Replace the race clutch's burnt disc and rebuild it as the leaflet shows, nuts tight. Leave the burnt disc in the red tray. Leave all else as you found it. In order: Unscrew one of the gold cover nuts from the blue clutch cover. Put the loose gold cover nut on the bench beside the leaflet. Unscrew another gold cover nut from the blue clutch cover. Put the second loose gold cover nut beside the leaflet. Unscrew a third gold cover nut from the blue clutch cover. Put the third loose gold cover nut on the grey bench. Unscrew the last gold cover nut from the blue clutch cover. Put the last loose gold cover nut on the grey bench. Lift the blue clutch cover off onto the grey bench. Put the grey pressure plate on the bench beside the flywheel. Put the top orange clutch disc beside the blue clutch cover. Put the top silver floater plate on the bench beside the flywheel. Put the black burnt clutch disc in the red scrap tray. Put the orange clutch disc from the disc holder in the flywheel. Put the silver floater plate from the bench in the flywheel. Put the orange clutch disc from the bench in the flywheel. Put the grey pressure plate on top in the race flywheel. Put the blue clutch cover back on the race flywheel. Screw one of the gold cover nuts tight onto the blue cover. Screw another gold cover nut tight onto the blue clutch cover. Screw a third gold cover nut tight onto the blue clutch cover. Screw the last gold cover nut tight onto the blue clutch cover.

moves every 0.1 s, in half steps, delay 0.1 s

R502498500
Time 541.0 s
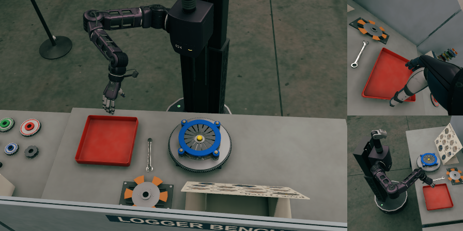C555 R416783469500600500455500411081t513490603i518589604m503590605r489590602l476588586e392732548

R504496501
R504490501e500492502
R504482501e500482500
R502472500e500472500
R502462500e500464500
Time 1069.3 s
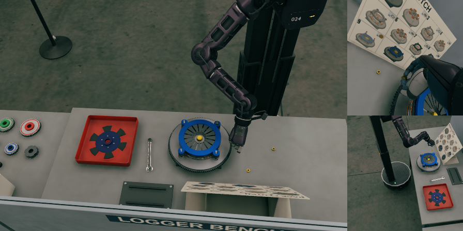C555 R540797418500600500465500406004t515527590i516548591m505538552r492535547l482535543e509733493

R385494507e445436519
R381496502e454436513
R380498500e462442508
R380498500e470446505
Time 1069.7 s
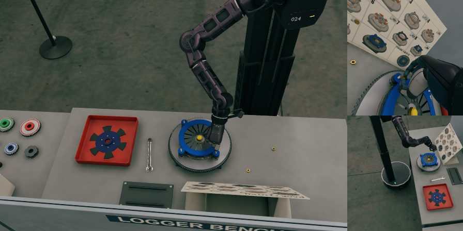C555 R520797419500600501465501406004t515527590i516548591m505538552r492535547l482535543e502724495

R380498500e475452501
R383498501e482460496
R387502500e488468492
R396506501
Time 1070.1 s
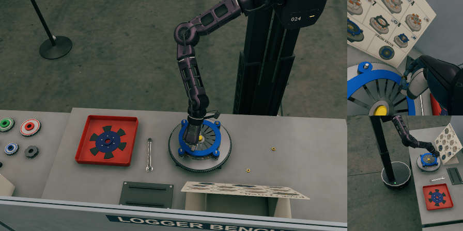C555 R494797419501600501465501406004t515527590i516548591m505538552r492535547l482535543e496713495

R429516499
R466522500
R494520500
hold
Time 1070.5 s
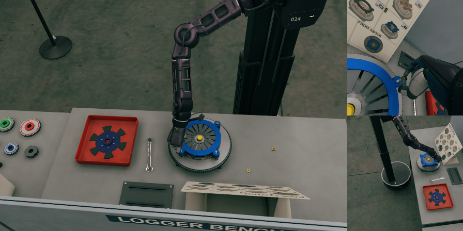C555 R484800419501600500465501406004t515527590i516548591m505538552r492535547l482535543e497714493

hold
hold
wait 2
Rt502505499r500501500
R505498502
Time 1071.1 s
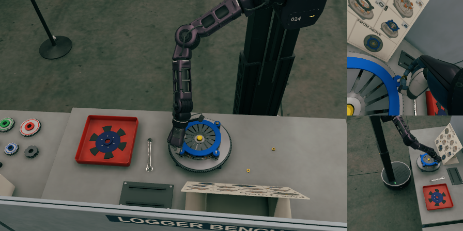C555 R484801419500600500465501406004t515527590i516548591m505538552r492535547l482535543e497715493

hold
hold
hold
R501502502
R501508502
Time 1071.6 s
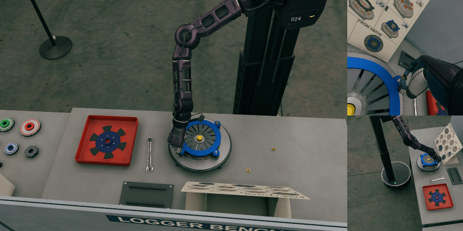C555 R484801419500600500465501406004t516527591i516548591m505538552r492536547l482535543e497714493

R503510501
R503508501
R503504501
R503504501
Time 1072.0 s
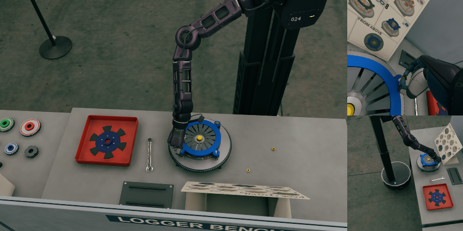C555 R484802419500600500465501406004t516527591i516548591m505538552r492536547l482535543e498716493

R504504500
R504504500
R503504501
R503504501
